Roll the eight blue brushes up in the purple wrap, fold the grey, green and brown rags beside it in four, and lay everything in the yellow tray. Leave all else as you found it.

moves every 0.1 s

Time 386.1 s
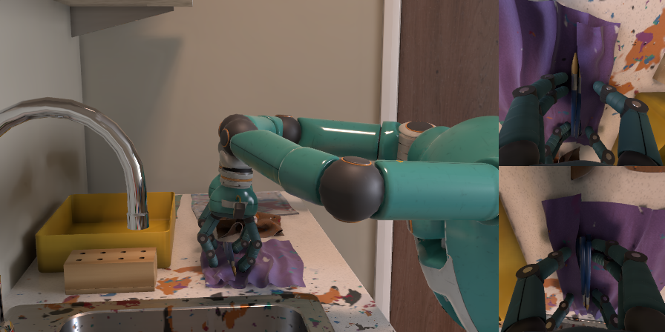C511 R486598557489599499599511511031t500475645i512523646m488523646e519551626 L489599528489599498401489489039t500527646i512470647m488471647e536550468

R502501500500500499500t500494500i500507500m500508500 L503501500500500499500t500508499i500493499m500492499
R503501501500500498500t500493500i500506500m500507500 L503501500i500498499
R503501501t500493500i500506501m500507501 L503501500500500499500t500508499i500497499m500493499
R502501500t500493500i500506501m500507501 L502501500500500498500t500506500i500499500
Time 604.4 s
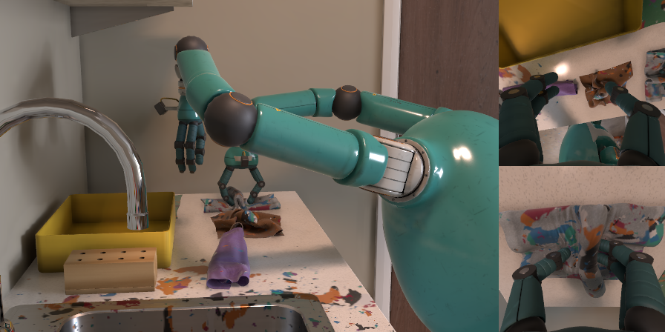C511 R493598652498600499401498483038t500473644i512528645m488528645e566537673 L469561581500600500521500598070t500544646i512457647m488457647e492530516

Rt500487502i500510502m500510502
Rt500489501i500509501m500509501
Rt500492501i500507501m500507501
Rt500494501i500506500m500505500
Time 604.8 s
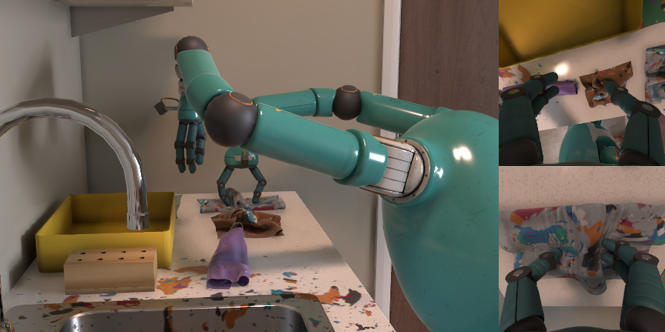C511 R493597652498600499401498483060t500461645i512538647m488538647e566537673 L469561581500600500521500598070t500544646i512457647m488457647e492530516

Rt500498500i500502500m500502500
Rt500507499i500494499m500494499
Rt500515498i500488499m500488499
Rt500520497i500484498m500484498
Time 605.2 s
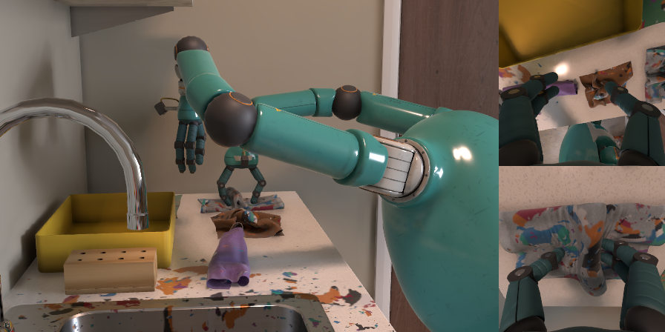C511 R493597652498600499401498483046t500469644i512532646m488532646e566537673 L469561581500600500521500598070t500544646i512457647m488457647e492530516

Rt500517497i500485498m500485498
Ri500489499
Rt500504500i500494500
Rt500499501i500500501m500499501
Rt500492503i500506502m500505502
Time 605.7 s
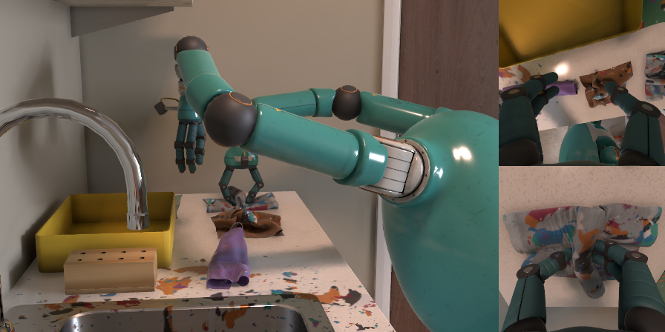C511 R493598652498600499401498483023t500481643i512520645m488521644e566537673 L469561581500600500521500598070t500544646i512457647m488457647e492530516

Rt500488503i500509502m500509502
Rt500489503i500510502m500509502
Rt500490501i500509501m500508501
Rt500492501i500507501m500506501
